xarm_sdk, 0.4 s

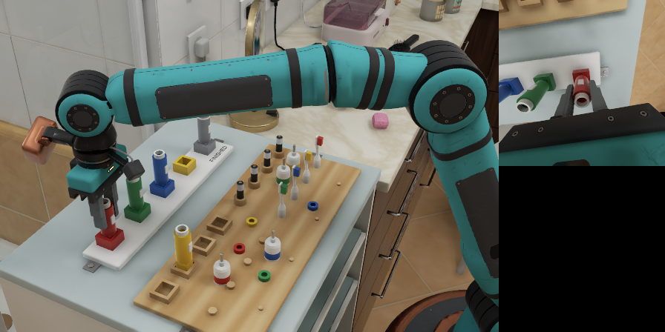R 654 548 65, 0 0 -100, -31 95 0, 27. Camera -32 1012 735, 51 -64 -58, -78 -63 1
arm.set_servo_cartesian([653.9, 547.6, 65.2, 179.9, 0.1, -162.0])
arm.set_gripper_position(210)

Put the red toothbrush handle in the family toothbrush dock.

arm.set_servo_cartesian([653.5, 548.1, 65.5, 180.0, 0.0, -162.0])
arm.set_gripper_position(310)
